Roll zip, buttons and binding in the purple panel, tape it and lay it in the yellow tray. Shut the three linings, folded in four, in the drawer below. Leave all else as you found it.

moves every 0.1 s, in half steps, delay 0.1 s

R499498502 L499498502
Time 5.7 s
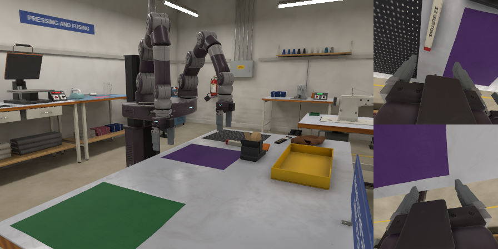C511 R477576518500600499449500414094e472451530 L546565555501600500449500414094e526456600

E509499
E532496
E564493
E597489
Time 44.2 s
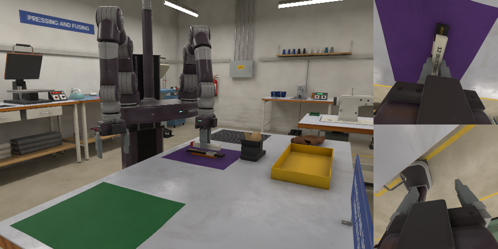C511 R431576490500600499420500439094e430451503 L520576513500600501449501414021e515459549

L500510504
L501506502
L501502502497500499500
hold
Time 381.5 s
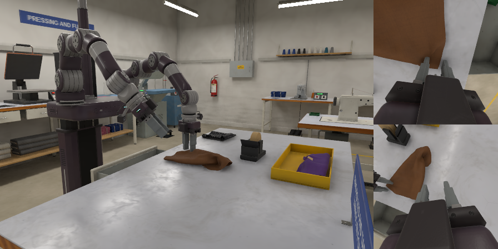C511 R483550469567574496495500400040e404469512 L504585532501600498429502571032e467485575

hold
hold
L502504499
L506504494501500502490
L508504493
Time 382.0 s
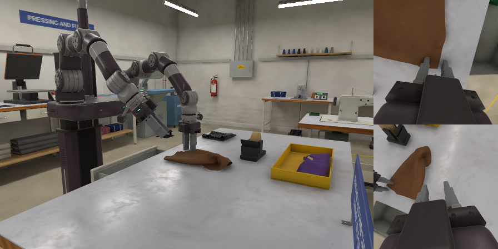C511 R483550469567574496495500400040e404469512 L505585531502600498429503571032e467485575

L509504495502500499472
L507504496
L504504495
L503504498
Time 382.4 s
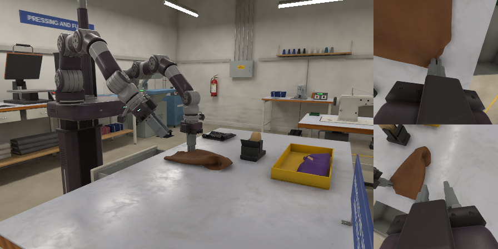C511 R483550469567574496495500400040e404469512 L507585529502600498430503571002e467488574

hold
hold
hold
hold
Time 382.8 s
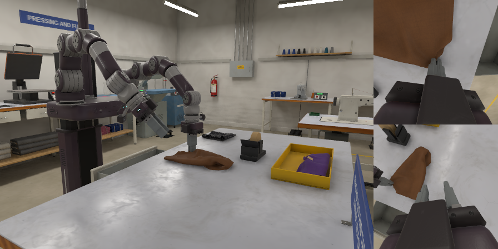C511 R483550469567574496495500400040e404469512 L507585529502600498430503571002e467489574

hold
R500502512494490506496 L502488511498498501500
R499506522490480511500 L503472521496496500500
R500506528489478513500 L507462526495494499500
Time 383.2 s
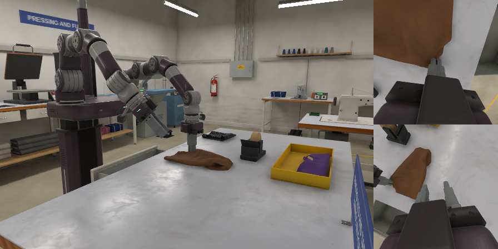C511 R483551470566575497498498400036e405469512 L507584529502600498429503570002e468488574

R497506530488478514500 L506458529495494499500
R499506529486476515500 L506460534493494500500
R499508529486474515500 L509464539493494500500
R499510529486474515500 L512468544495494499500
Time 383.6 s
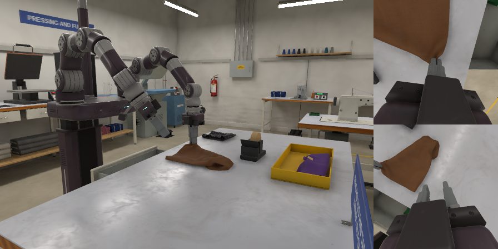C511 R484553475557582501516490402036e407467514 L509576535503600493426507567002e468477580

R499510529487474517500 L513470548495494499500
R498508532487472517500 L513472548493494500500
R498508532484472516500 L515470549493494500500
R498508532484472516500 L515470549495494499500
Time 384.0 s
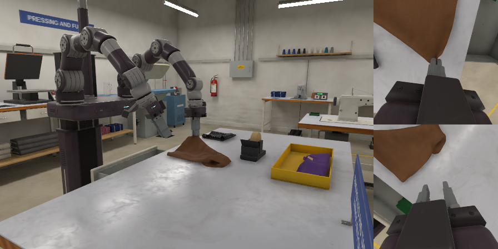C511 R484555482546589502537483409036e411466516 L512570545504599487423511563002e469467587

R499508529485472518500 L515472549495492499500
R499510529485472518500 L517472548493492500500
R499508529484472516500 L518472545493494500500
R496508528487474517500 L515474545495494499500
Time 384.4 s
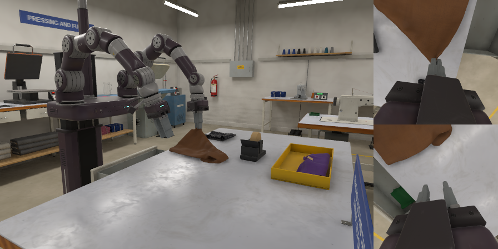C511 R484557488534594500558479421036e415466520 L516564555506598482420515558002e469460596

R497506525486474515500 L515474545495494499500
R497506523488476514500 L515474540495494499500
R497506523488478514500 L514476538495494499500
R499506522489478513500 L514478538495496499500
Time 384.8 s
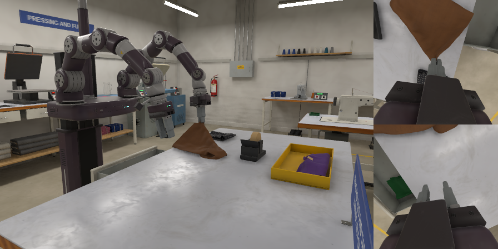C511 R483559493522597496575480437036e418466523 L520558565507597478418518554002e469456603

R500506519491480512500 L512478535495496499500
R498502513492488507500 L505486520
R498500504497496502500 L501494506
hold
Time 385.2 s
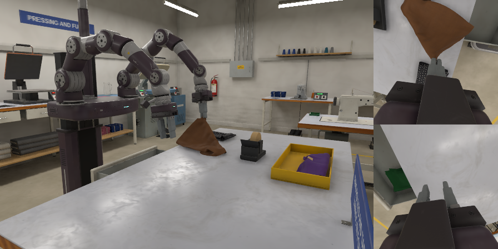C511 R484561497515598491584483449036e421467526 L523554572509596475416521551002e469453608

hold
R498498501
hold
hold
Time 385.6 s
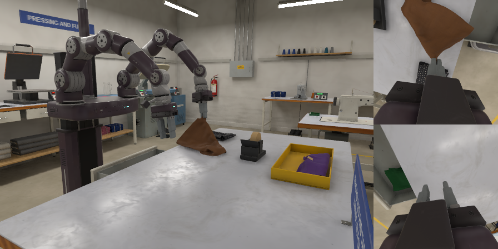C511 R484561497515598491584483449036e421467526 L523554571509596475416521551002e469453608

L496498500
hold
hold
hold
R497494507506506494504 L497484488497498495500
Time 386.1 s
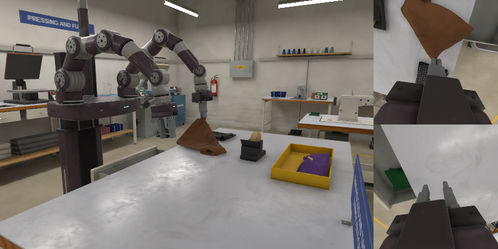C511 R484561497515598491584483449036e421467526 L523554571509596475416521551002e469453608

R495490510512510488500 L495470473497498490500
R493486511512512486500 L492464467497498490500
R495484510513514483500 L491464466497498490500
R496486512514514485500 L494462466496498489500
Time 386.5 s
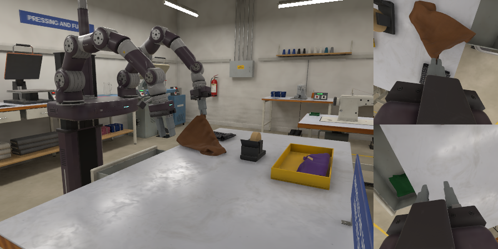C511 R483559499523597497578480441040e418465526 L522548566515595473417527549002e465450607

R496486512514512485500 L496462465496498489500
R496486512515514482500 L496460465497498488500
R496484512515514482500 L494458466496500486500
R494482513515514482500 L496454465495500487500
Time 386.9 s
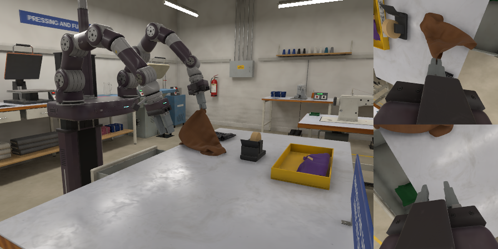C511 R483556502535593504569477431040e413462526 L521540558524593471419536547002e460446605

R495482515517516483500 L497452467495498487500
R497482514517516483500 L498448469496498486500
R494482513516516481500 L499446471496498486500
R494482513516516481500 L501442471495498484500
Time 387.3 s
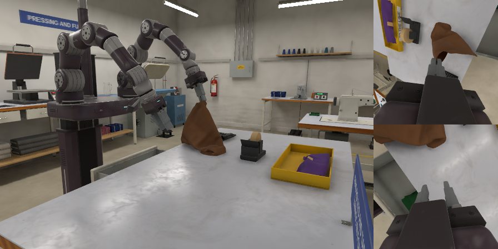C511 R482553504548587510557478421040e407460526 L521529550534589468423545545002e454442604

R495480515516516481500 L502440476495498484500
R497480514518516480500 L503440477495498487500
R497480514518516480500 L504440479495498487500
R496480512516516481500 L505440481496498486500
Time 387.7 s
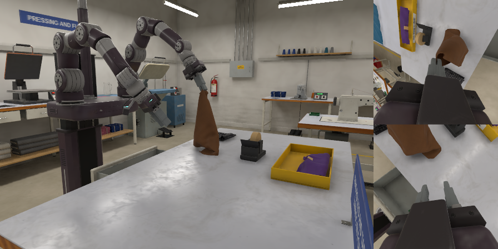C511 R481549507562577514543481412040e401461528 L522517545543583465428555542002e448439605

R493482511515516482500 L504442484496498486500
R494482513515514482500 L503444486495498487500
R496482512515514482500e484500505 L503444486495498487500e490496503
R496482509516514484500e490494503 L503446486496498486500e488494503
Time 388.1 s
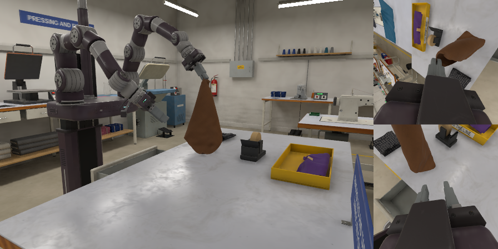C511 R480545509574566514530486406040e394462531 L523504541552577463433563539002e444436606

R496482509516514484500e489498504 L503448486497498488500
R495484510514514485500e489498504 L503448486496498489500
R495484510512512486500e491498505 L504450488496498489500
R493484509512512486500e497496502 L503452489496498489500
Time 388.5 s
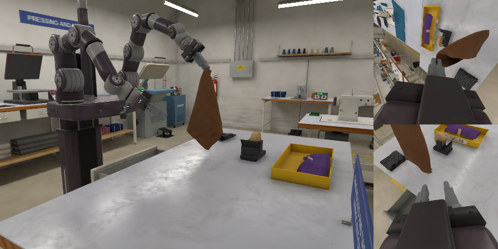C511 R479542511583555513519494402040e392461532 L524493537559571462439570536002e441435607

R495486508512512486500e498494501 L503456489497500490500e496496500
R496490505e500498500 L501472495498500492500e496504500
R498496504502502496500 Le497506499
hold
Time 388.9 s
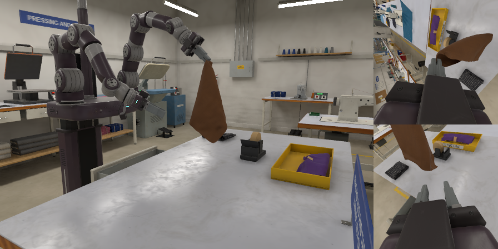C511 R478540512587547511512500401040e391460533 L524486535564567461443574535002e440434607

hold
hold
L498498501
hold
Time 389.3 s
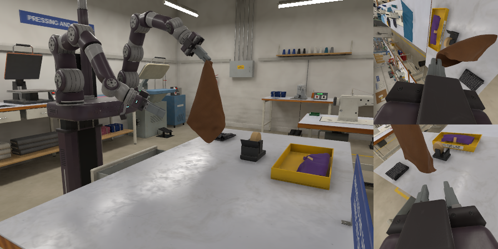C511 R478539512588547510512500401040e391461533 L525486535564567461443575534002e440434607

hold
hold
hold
hold
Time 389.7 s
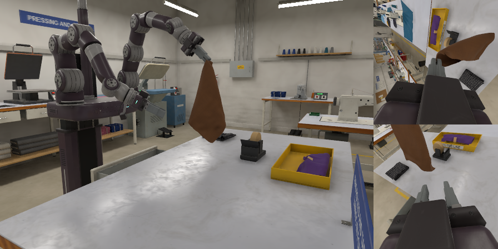C511 R478540512588547511512500401040e391461533 L525486535564567461443575534002e440435607

hold
hold
hold
hold
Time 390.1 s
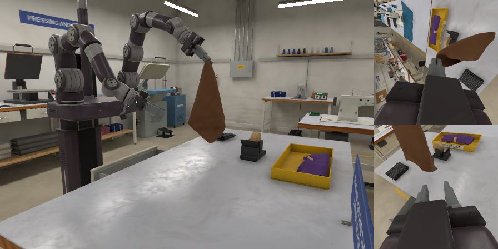C511 R478540512588547511512500401040e391461533 L525486535564567461443575534002e440435607

hold
hold
hold
hold
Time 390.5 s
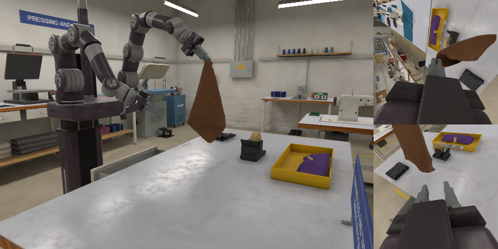C511 R478540512588547511512500401040e391461533 L525486535564567461443574534002e440435607

hold
hold
hold
hold
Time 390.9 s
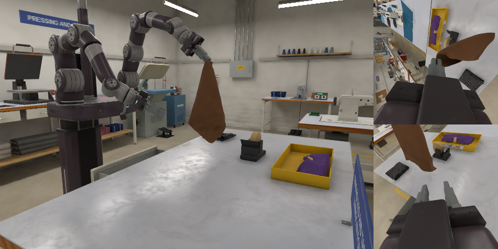C511 R478540512588547511512500401040e391461533 L525486535564567461443575534002e440435607

hold
R499498503 L498498504493490504500
R502498503e507498496 L498498504487482510500
R502498503e509496495 L498498504486478511500
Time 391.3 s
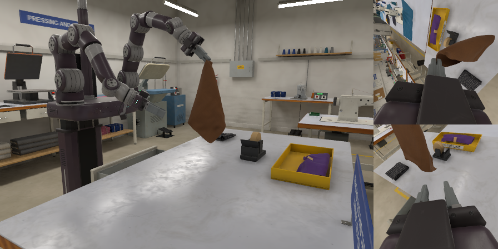C511 R478540512588547511512500401040e391461533 L524486535564567462439574529002e440435607

R502500503e509496495 L498498504485478509500
R502500503e505498497 L498498504485476509500
R502498503e505498497 L498498504484476512500
R500498504 L498498504482476513500
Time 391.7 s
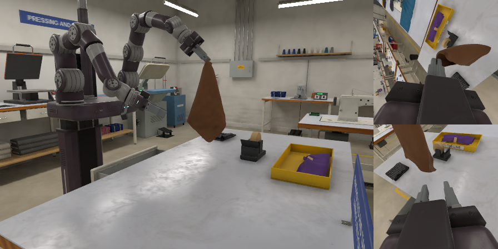C511 R479540513588547511512500401040e392460532 L524486536565568466430571509002e440435606

R502498503 L498498504481476511500
R502500503 L498498504483474510500
R502500503 L498498504482472513500
R502498503 L498498504480472514500
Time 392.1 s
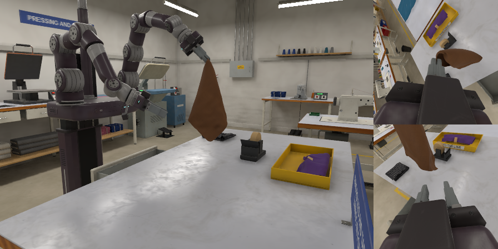C511 R480540513588547511512500401040e393460532 L524486536565569468424564486002e440435605

R502498503 L498498504479472512500
R501498506 L496498505481472511500
R501500506 L497498507480472514500
R503500505 L499498505480472514500
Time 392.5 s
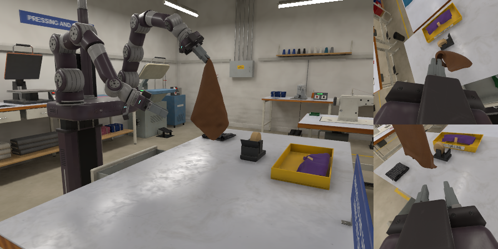C511 R481540514588547511512500401040e393460533 L524486537564571472424552460002e440435605

L498500504480470514500
R502498503 L498500504479470512500
R502498503 L496498505479472512500
R503498505 L496498505480472514500
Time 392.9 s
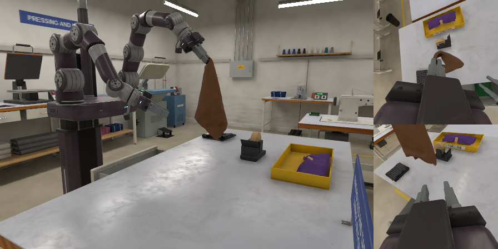C511 R482540515588547511512500401040e394460533 L524486537562574475431536437002e441436604

R503498505 L496498505480472514500
R502500503 L497498502479472512500
R502500503 L497498502481474511500
L497498502482474513500
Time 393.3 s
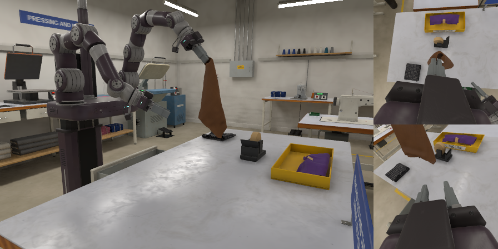C511 R483540515588547511512500401040e394460533 L524486538560576476444519419002e442436603

R500498504 L498498504482474513500
R503500505 L498498504483476510500
L496498505483476510500
R500498504 L495498503483476510500
